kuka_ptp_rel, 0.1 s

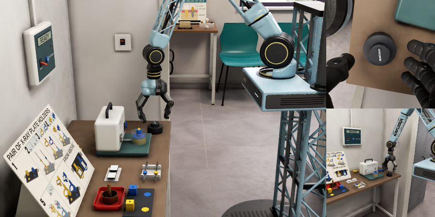R joints 20 35 15 125 -23 22 8, 572 -69 81, 0 0 -100, 100 9 0, 81, tips 0 -55 176, 30 50 178, 0 49 178, -30 49 178. Torso joints 543. Base. Camera 618 1759 787, -4 -94 -35, -100 5 -1

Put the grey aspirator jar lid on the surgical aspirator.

PTP_REL {A1 -0.50, A2 0.88, A3 -0.62, A4 -0.13, A5 -0.35, A6 -0.77, A7 0.30}
GRIP(78.8)
SET_thumb({thumb_x 0.0, thumb_y 2.2, thumb_z 0.1})
SET_index({index_x 0.0, index_y -2.5, index_z 0.0})
SET_middle({middle_x 0.0, middle_y -2.6, middle_z 0.0})
SET_ring({ring_x 0.0, ring_y -2.5, ring_z 0.0})
